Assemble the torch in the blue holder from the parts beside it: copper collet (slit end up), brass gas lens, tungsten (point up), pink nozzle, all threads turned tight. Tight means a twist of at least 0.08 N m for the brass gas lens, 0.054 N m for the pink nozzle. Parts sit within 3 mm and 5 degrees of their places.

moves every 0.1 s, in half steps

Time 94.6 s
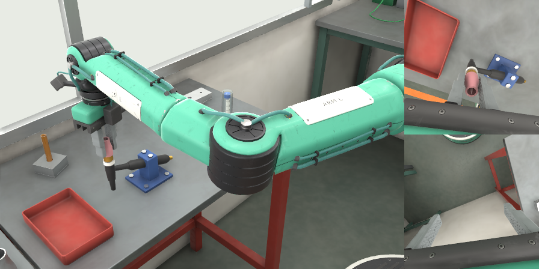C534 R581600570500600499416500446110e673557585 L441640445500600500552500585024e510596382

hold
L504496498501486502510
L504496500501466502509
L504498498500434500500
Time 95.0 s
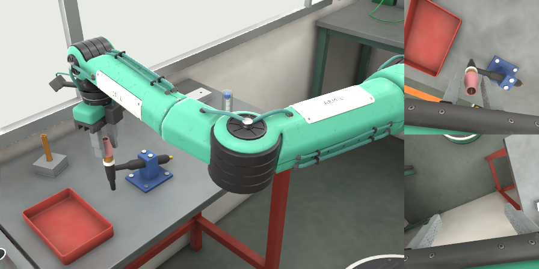C534 R581600571500600499416500446110e673557585 L441640445500600500546500589034e510596382

L502498499500406500500
L502498499500394500500
L504498498500390500500
L504496498500390500500
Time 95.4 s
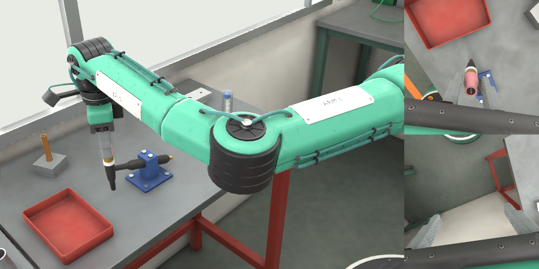C534 R581600571500600499416500446110e673557585 L441640445500600500467500595033e510596382

L504496498500392500500
L504498498502392499500
L504498498502390499500
L504498498500390500500
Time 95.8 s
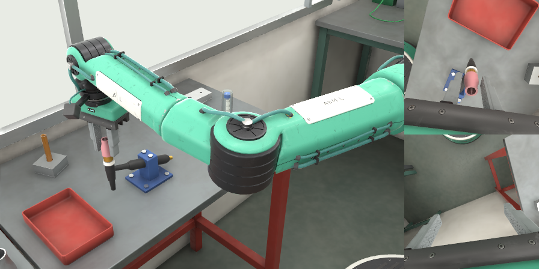C534 R581600570500600499416500446110e673557585 L441640445500600501408500539033e510596382

L504498498500392500500
L504496498500392500500
L504496498500390500500
L503498501500390500500
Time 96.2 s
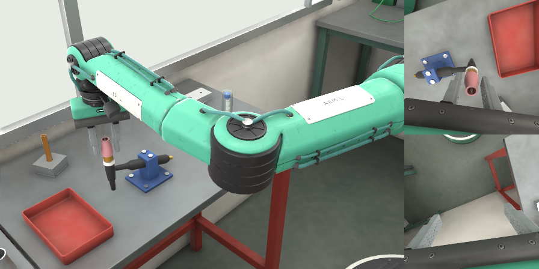C534 R581600570500600499416500446110e673557585 L441640445500600500405500468033e510596382

L503498501500390500500
L504496498500390500500
L504496498502392499500
L504496498502390499500
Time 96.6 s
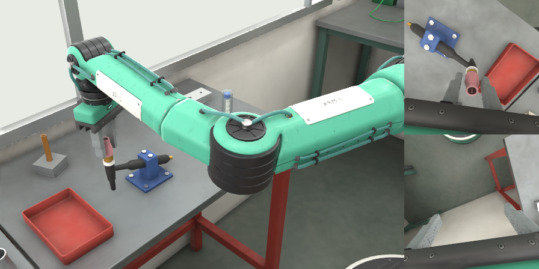C534 R581600571500600499416500446110e673557585 L441640445500600500469500405033e510596382

L504498498500390500500
L504498498500390500500
L504498498500390500500
L504498498500390500500
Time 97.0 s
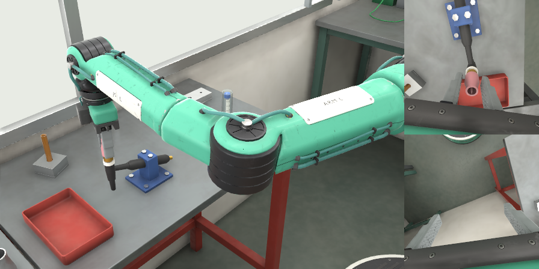C534 R581600571500600499416500446110e673557585 L441640445500600500551500414033e510596382

L502498499500390500500
L502496499500390500500
L504496500500400500500
L504498500501438502500
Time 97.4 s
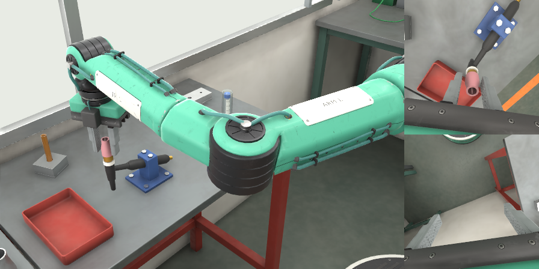C534 R581600571500600499416500446110e673557585 L441640445501600500597499478033e510597382

L504498498501478502500
hold
hold
L504498498500514500484
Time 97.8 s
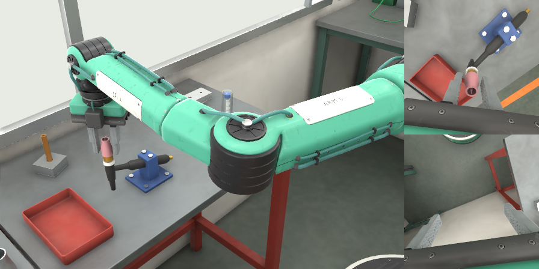C534 R581600570500600499416500446110e673557585 L441640445500600500599500487033e510596382

L504496498500532500500
L504496498500562500500
L502496499500588500500
L502496499500598500500
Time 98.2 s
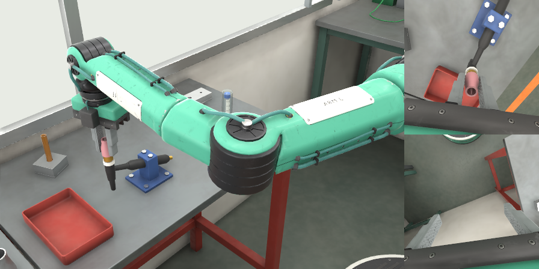C534 R581600570500600499416500446110e673557585 L441640445501600500584500446023e510596382

L502496499501600502500
L502496499501602502500
L502496499500602500500
L502496499500600500500
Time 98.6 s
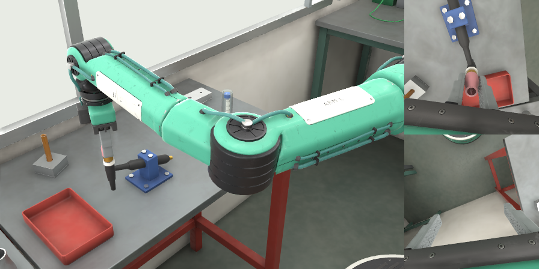C534 R581600570500600499416500446110e673557585 L441641445501600500523500403023e510596382

L502496499501596502500
L502496499501574502500
L502496499501550502500
L502496499501536502500
